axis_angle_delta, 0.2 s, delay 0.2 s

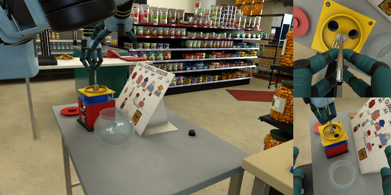R 364 -100 396, 16 73 -66, 98 -21 0, 112, tips 19 -70 129, 19 69 130, -19 69 130, -19 -70 129. L 345 122 272, 0 0 -100, 48 -88 0, 0, tips 18 6 130, 19 -10 131, -19 -5 130, -19 4 130. Base. Camera 81 -807 432, 49 82 -30, 87 -50 3

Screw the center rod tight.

right position: 0.0 0.1 0.0; rotation: -0.91 0.41 -0.03 0.1; index: 0.0 0.0 0.0
left position: 0.2 2.3 0.0; rotation: 0.00 -0.01 -1.00 65.0; gripper: 0.0; thumb: 0.0 -2.7 -1.8; index: 0.0 3.9 -3.1; middle: 0.0 3.5 -3.0; ring: 0.0 -3.6 -3.0
base: 0.0 0.0 0.0
